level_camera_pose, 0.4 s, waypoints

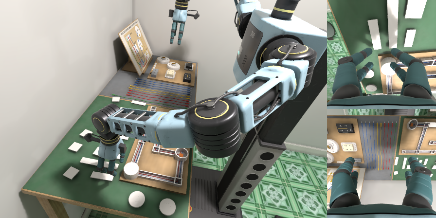R 99 297 976, 0 100 0, -15 0 -99, 112, tips 19 -66 131, 19 66 131, -19 66 131, -19 -66 131. L -118 584 401, 0 100 0, 26 0 96, 39, tips 18 27 131, 19 -27 131, -19 -27 131, -19 29 131. Base. Camera 658, 6 62 79, 99 -10 0
R525574494500600500485500401112t500500500i500500500m500500500r500500500 L470646350500600500526500596039t500500500i500500500m500500500r500500500 B500500500

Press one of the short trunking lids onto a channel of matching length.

L460650349500600500512500599034t500498500i500502500m500502500r500497500
